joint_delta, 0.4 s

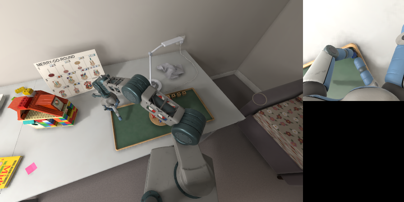R joints -17 -49 65 56 0 59 112, 427 524 774, 0 1 -100, 70 -71 0, 11, tips 0 -14 157, 124 0 138, 0 15 157, -124 0 138. Torso joints 561. Base. Head 8 55. Camera 12 173 1523, 57 8 -82, 14 -99 0

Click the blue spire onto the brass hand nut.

R501499499501500500500491t500506500i500500500m500496500r500500500
